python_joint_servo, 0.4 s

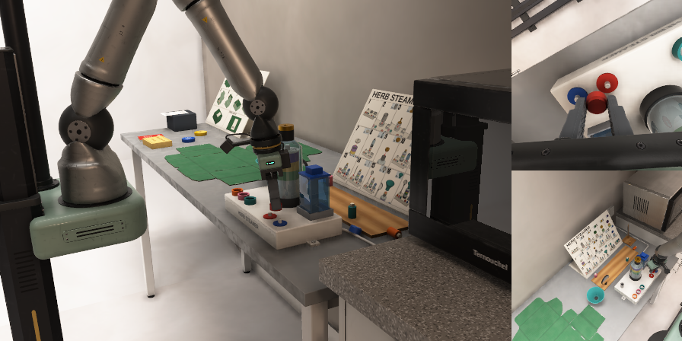R joints 25 23 -5 129 7 23 -13, 399 -202 87, 10 -5 -99, 38 92 0, 27. Torso joints 541. Base. Camera -117 -1217 491, 40 87 -28, 90 -43 -4
arm.servo_j([0.441, 0.398, -0.087, 2.245, 0.114, 0.394, -0.228])
arm.gripper.move(0.027)
torso.move(0.541)
base.move(0.000, 0.000, 0.000)

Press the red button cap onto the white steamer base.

arm.servo_j([0.424, 0.386, -0.067, 2.287, 0.117, 0.367, -0.231])
arm.gripper.move(0.015)
